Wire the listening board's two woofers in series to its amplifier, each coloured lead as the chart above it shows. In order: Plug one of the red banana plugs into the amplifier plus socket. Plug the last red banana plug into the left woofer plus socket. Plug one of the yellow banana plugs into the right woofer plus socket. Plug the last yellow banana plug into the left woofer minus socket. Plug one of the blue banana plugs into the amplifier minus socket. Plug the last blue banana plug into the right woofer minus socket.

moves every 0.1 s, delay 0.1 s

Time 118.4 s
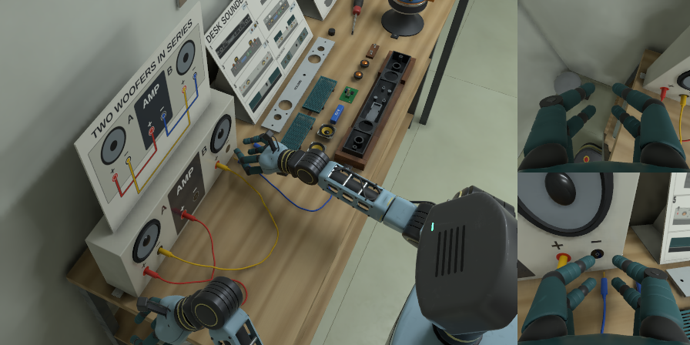C555 R489805479425540552557500582022t519481631i519519631m481519631r481481631e591778405 L445771345433574505507500600022t519519631i519480631m481481631r481519631e516779294

R500506499t500506498i500490497m500490497r500509497
R500509499500501500500t500503500i500497500m500497500r500503500
R500509499t500506498i500490496m500489496r500510497
R500510498t500498501i500502501m500501501r500498501
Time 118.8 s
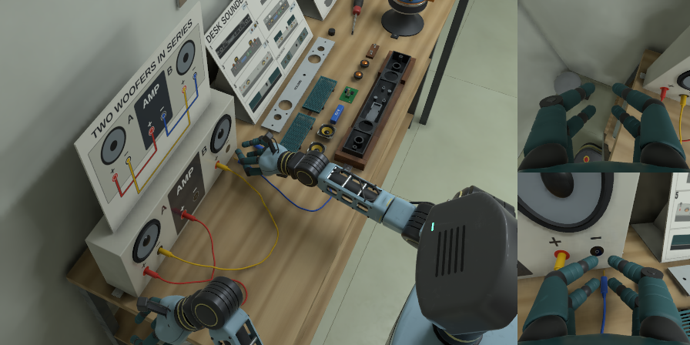C555 R488807480425540552557500582012t519485630i519513630m481513630r481486630e591778405 L445771345433574505507500600022t519519631i519480631m481481631r481519631e516779294

R500509498t500498501m500503501
R500511498i500505502
R501511499r500498501
R501511499
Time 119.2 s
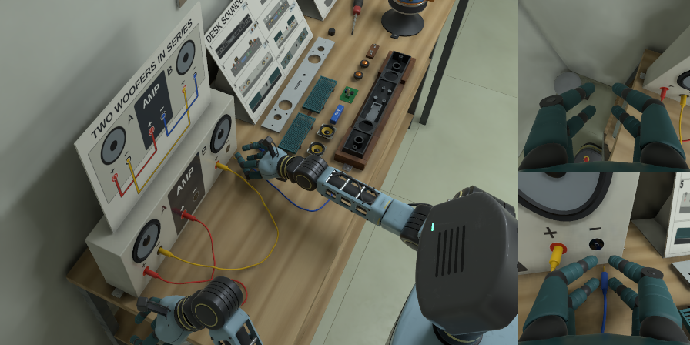C555 R488811479425540553558500582014t519484631i519515631m481514631r481485630e590778404 L445771345433574505507500600022t519519631i519480631m481481631r481519631e516779294

R501509499
R500506499
hold
Rm500501500
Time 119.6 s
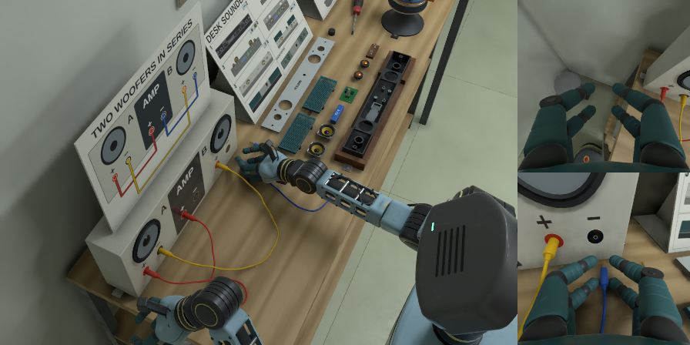C555 R488814480425540553558500582015t519484631i519515631m481515631r481485631e590778404 L445771345433574505507500600022t519519631i519480631m481481631r481519631e516779294

hold
hold
Rm500485495r500515495
hold
Rm500488496r500512496
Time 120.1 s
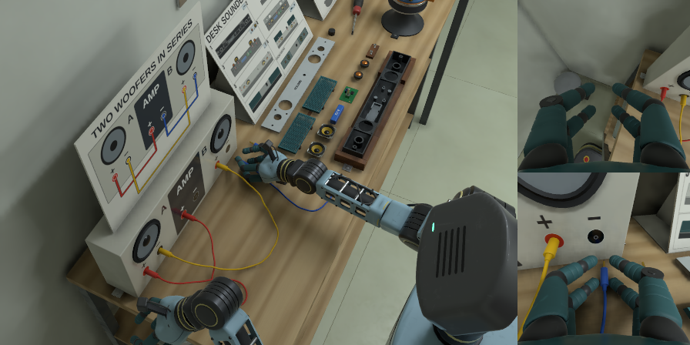C555 R488814479425540553558500582015t519484631i519515631m481513630r481487630e589778404 L445771345433574505507500600022t519519631i519480631m481481631r481519631e516779294

Rm499489496r499511496
Rm499489496r499511496
Rm499489496r499511496
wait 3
R501491499
R501482498
R501472492
R503468484501499500500
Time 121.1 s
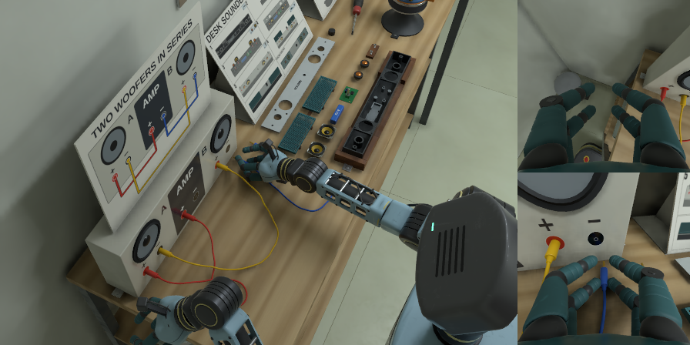C555 R488813479425541553558500582015t519484631i519515631m481512631r481488631e590778404 L445772345433574505507500600022t519519631i519480631m481481631r481519631e516779294

R505468473501498500500
R506470464501497501500
R506472459500497501500e517507480
R505474457500497501500
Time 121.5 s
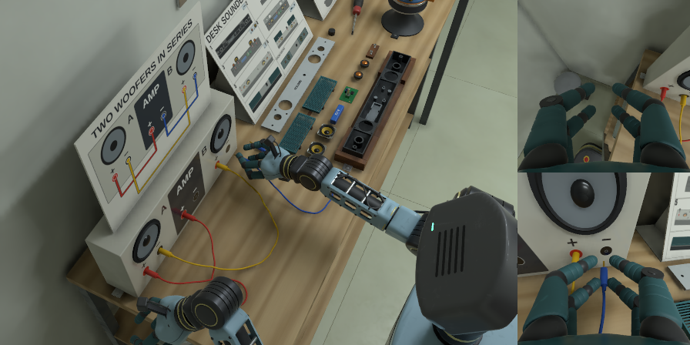C555 R489803474425540552556499583015t519484631i519515631m481512631r481488631e594781399 L445771345433574505507500600022t519519631i519480631m481481631r481519631e516779294

R501476456500496500500
R495480455500496500500
R487486455500495500500
R479492457500496500500
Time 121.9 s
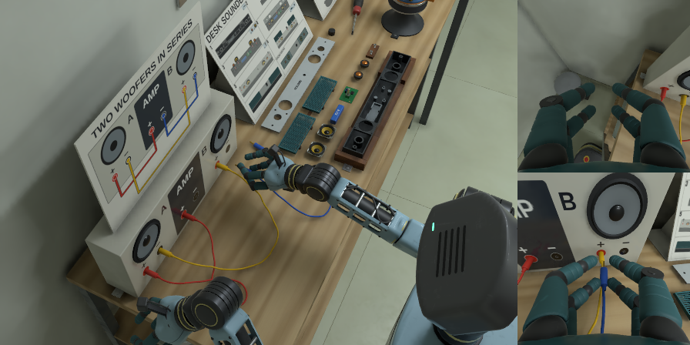C555 R491793457422540548553500585015t519484631i519515631m481512631r481488631e598783391 L445771345433574505507500600022t519519631i519480631m481481631r481519631e516778294

R473499462500496500500
R468505466500496500500e479503487
R468513473500496501500
R471518480500496501500
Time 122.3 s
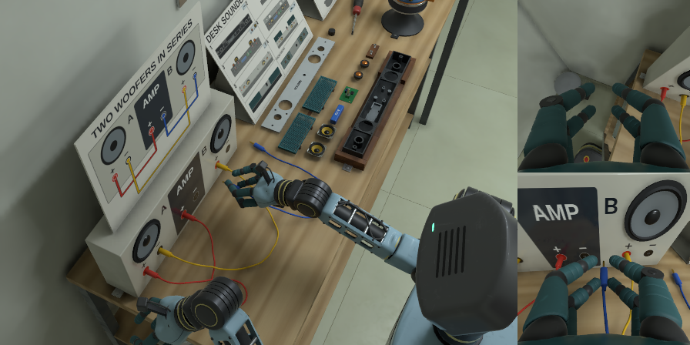C555 R482792444420540545549500587015t519484631i519515631m481512631r481488631e593785384 L445772345433574505507500600022t519519631i519480631m481481631r481519631e516778294

R477522489500497501500
R484522495500497500500
R492516499
hold
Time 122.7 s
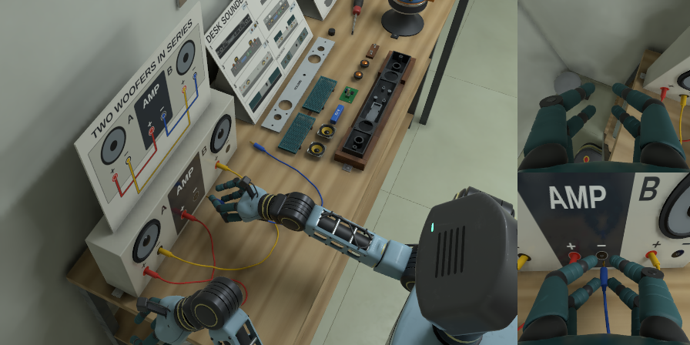C555 R473799439418540542546500589015t519484631i519515631m481512631r481488631e587785383 L445771345433574505507500600022t519519631i519480631m481481631r481519631e516779294

hold
hold
R500499499
hold
hold
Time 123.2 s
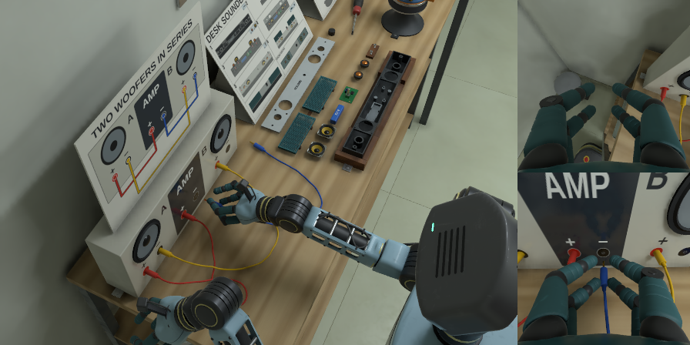C555 R473802439418540541545500589015t519484631i519515631m481512631r481488631e587785384 L445771345433574505507500600022t519519631i519480631m481481631r481519631e516779294

hold
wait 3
R496500502
R491501504
R488501506
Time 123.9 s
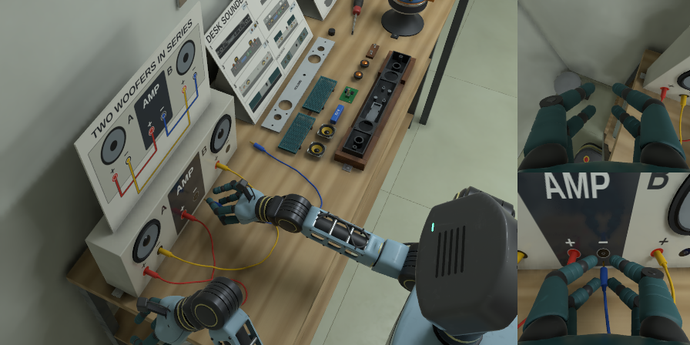C555 R472802439418540541545500589015t519484631i519515631m481512631r481488631e587785384 L445771345433574505507500600022t519519631i519480631m481481631r481519631e516779294

R488501505
R491500504
R494500502
R495498502
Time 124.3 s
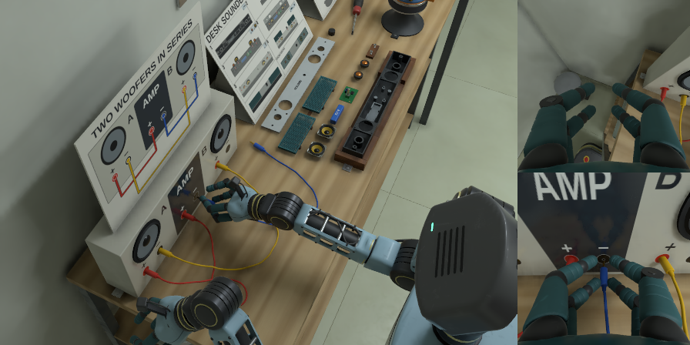C555 R468802441418540541545500589015t519484631i519515631m481512631r481488631e582784385 L445772345433574505507500600022t519519631i519480631m481481631r481519631e516779294

R495499502
R495498502
R495498502
R494498503
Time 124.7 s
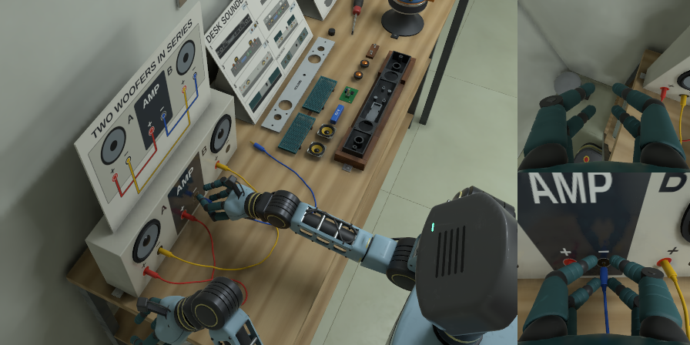C555 R466802442418540541545500589015t519484631i519515631m481512631r481488631e580783386 L445771345433574505507500600022t519519631i519480631m481481631r481519631e516779294

R493499503
hold
hold
hold
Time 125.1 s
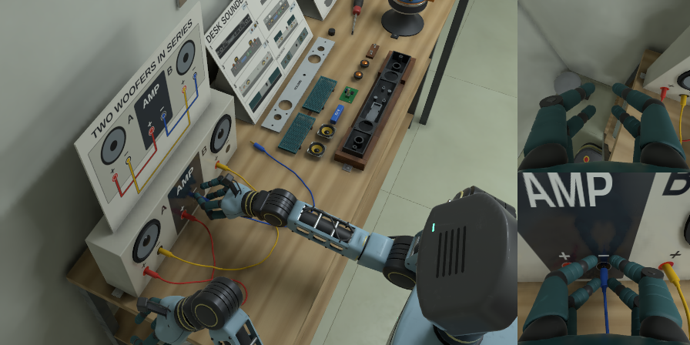C555 R464802443418540541545500589015t519484631i519515631m481512631r481489630e578783387 L445771345433574505507500600022t519519631i519480631m481481631r481519631e516779294

Rm500492497r500508497
Rm500497499r500503499
Rt500499500i500501500m500501500r500499500
Rt500497500i500503500m500503500r500497500
Rt500498500
hold
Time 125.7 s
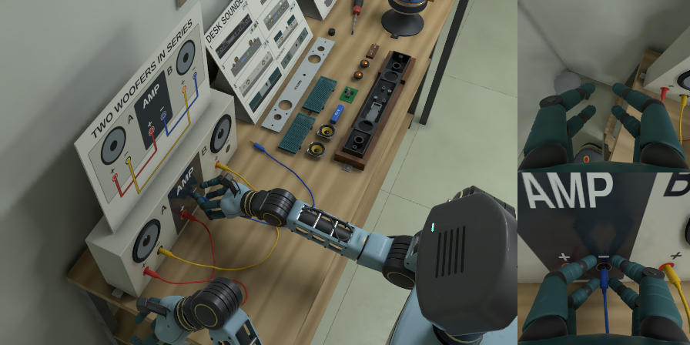C555 R464802443418540541545500589018t519482631i519517631m481515631r481486631e578783387 L444772345433574505507500600022t519519631i519480631m481481631r481519631e516779294

Rm500502500r500497500
R504500498m500503500r500497500
R507500497r500497500
R509501496500499500500
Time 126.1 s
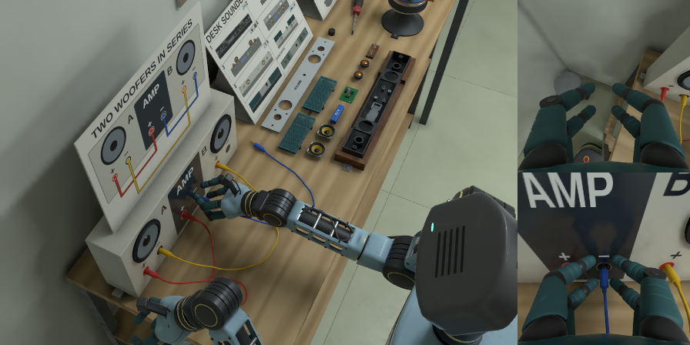C555 R464802443418540541545500589020t519482631i519518631m481517631r481483631e578783387 L445771345433574505507500600022t519519631i519480631m481481631r481519631e516779294

R509500495
hold
hold
R501499499
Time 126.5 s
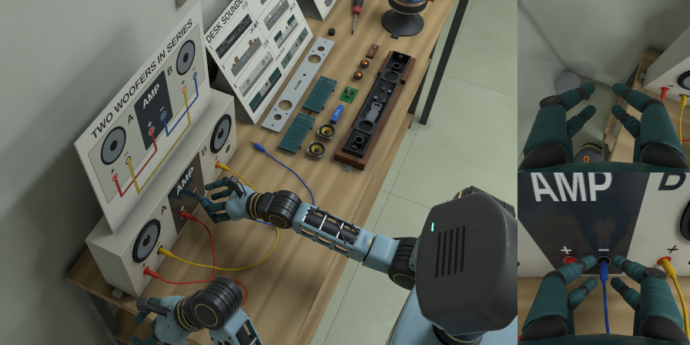C555 R467802442418540540544500590020t519482631i519518631m481518631r481482631e581783386 L445771345433574505507500600022t519519631i519480631m481481631r481519631e516779294

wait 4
R502500500
hold
hold
hold
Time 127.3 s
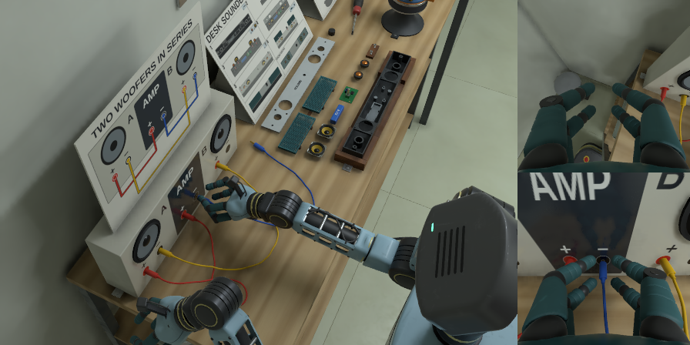C555 R467803442418540540544500590020t519482631i519518631m481518631r481482631e582783387 L445772345433574505507500600022t519519631i519480631m481481631r481519631e516779294

hold
Rm500487498r500513498
hold
Rm500487497r500513497
Rm500492498r500510497
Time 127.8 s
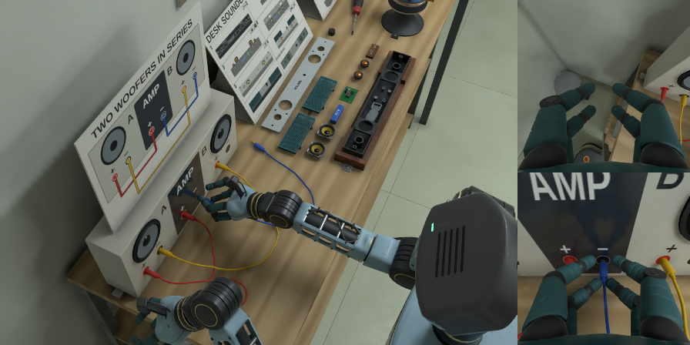C555 R467803442418540540544500590020t519482631i519518631m481510630r481490630e582783387 L445772345433574505507500600022t519519631i519480631m481481631r481519631e516779294

Rm500487495r500514495
Rm500485494r500515494
Rm500484492r500516492
Rm500483491r500517491
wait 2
R498499500
R496498502
R493498503
R492498504
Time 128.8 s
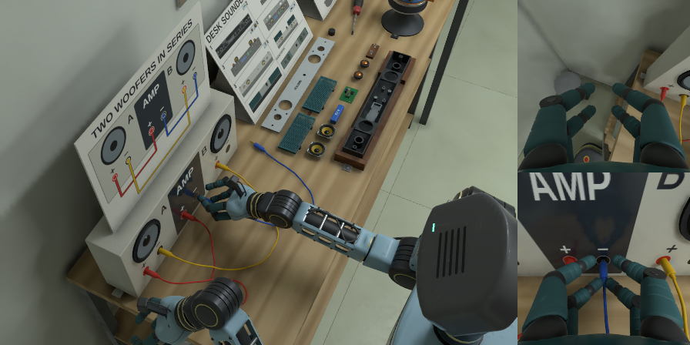C555 R467802442418540540544500590020t519482631i519518631m481508630r481491630e581783387 L445771345433574505507500600022t519519631i519480631m481481631r481519631e516779294

R491499504
R490499504
R490499505m500490497r500511496
R490499505m500486495r500514494
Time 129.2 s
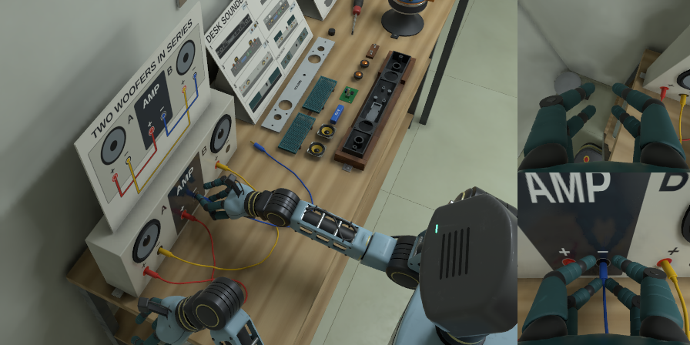C555 R466802442418541540544500590020t519482631i519518631m481508629r481491630e580783387 L445771345433574505507500600022t519519631i519480631m481481631r481519631e516778294

Rr500515494
Rm500485493r500515493
Rm500484492r500516493
Rm500483491r500516492
hold
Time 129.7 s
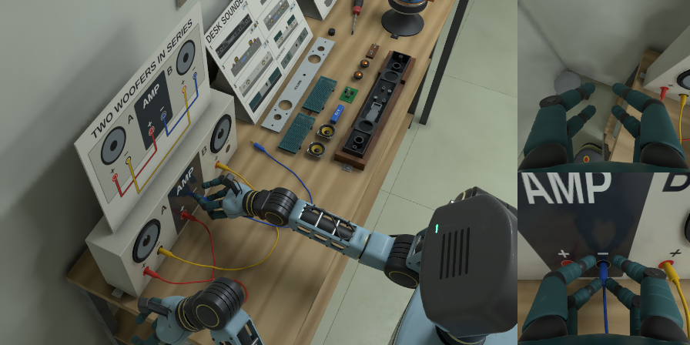C555 R465802443418541540544500590020t519482631i519518631m481508629r481491629e578782388 L445771345433574505507500600022t519519631i519480631m481481631r481519631e516778294

R495499502
R498498501
R502498499e505500501
R504498498e507501500
R506498496e508501499
hold
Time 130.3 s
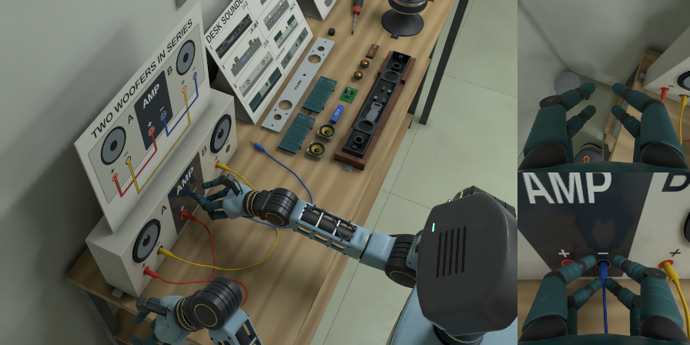C555 R465802443418541540544500590020t519482631i519518631m481508629r481491629e580783388 L444772345433574505507500600022t519519631i519480631m481481631r481519631e516778294

R505498497m500493498r500508498
Rm500489496r500513496
Rm500485493r500514494
Rm500483491r500517491
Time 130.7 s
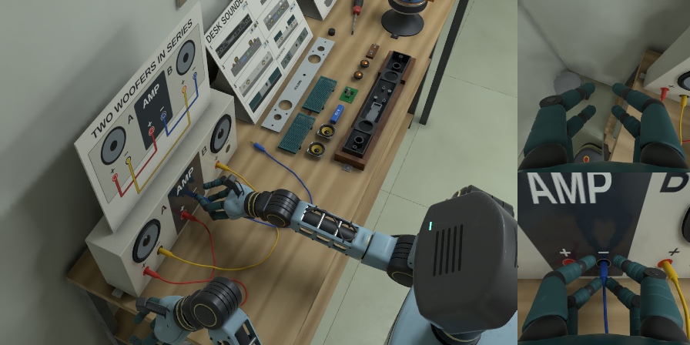C555 R466802442418540540544500590020t519482631i519518631m481509631r481491631e581783388 L444772345433574505507500600022t519519631i519480631m481481631r481519631e517778294

Rt500499500i500501500m500502498r500498498
Rm500514500r500486500
Rm500515500r500485500
Rm500510501r500489501
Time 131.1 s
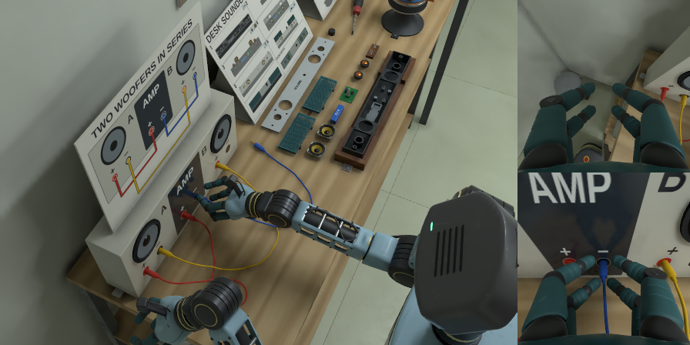C555 R466802442418540540544500590021t519481631i519519631m481515630r481485630e581783387 L445771345433574505507500600022t519519631i519480631m481481631r481519631e517778294

R499499500m500502500r500498500
Rm500498500r500502500
R500498500
R507490497
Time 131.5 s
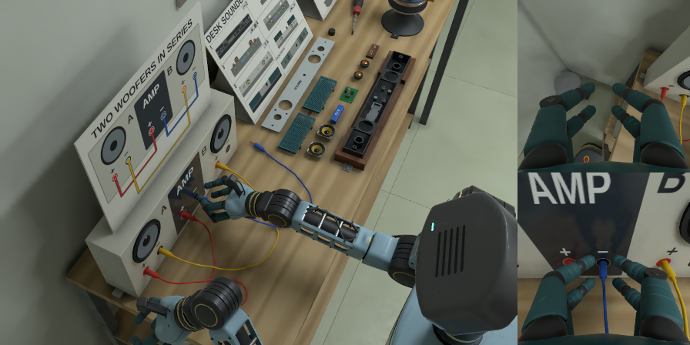C555 R466802442418540540544500590022t519481631i519519631m481520631r481479631e581783388 L445772345433574505507500600022t519519631i519480631m481481631r481519631e517778294

R514481497500501500500
R522475506500503500500
R527476520500505500500
R530482536500506500500
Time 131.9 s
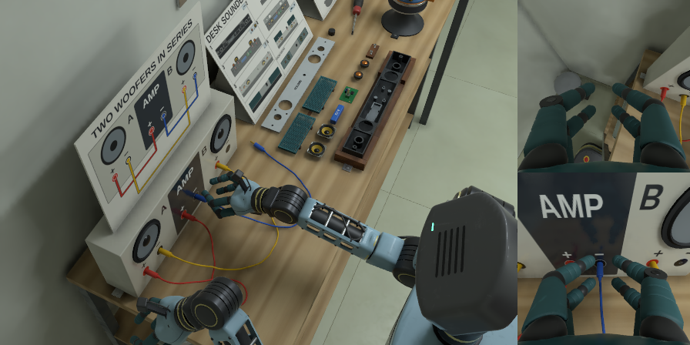C555 R470797442418540541545500589022t519481631i519519631m481519631r481480631e584783387 L445771345433574505507500600022t519519631i519480631m481481631r481519631e517778294

R531489547500508500500
R531495552500508501500e511495522
R530498554500509501500e510495522
R530500554501509500500e509494522
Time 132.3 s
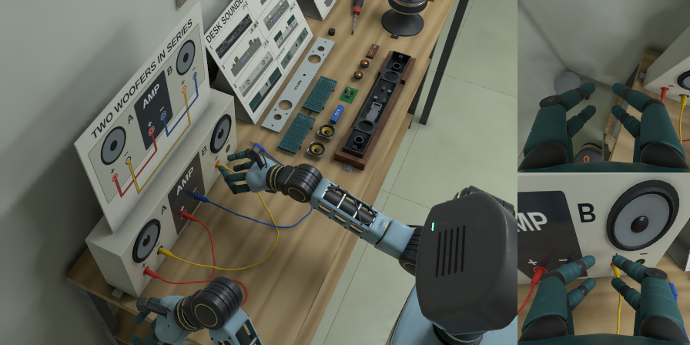C555 R481793459422540548553501585022t519481631i519519631m481519631r481480631e588783392 L445772345433574505507500600022t519519631i519480631m481481631r481519631e517778294

R530501554501509500500e506493521
R531502553501509499500e505492520
R530504552500509500500e503491519
R528512548500509500500e501492517
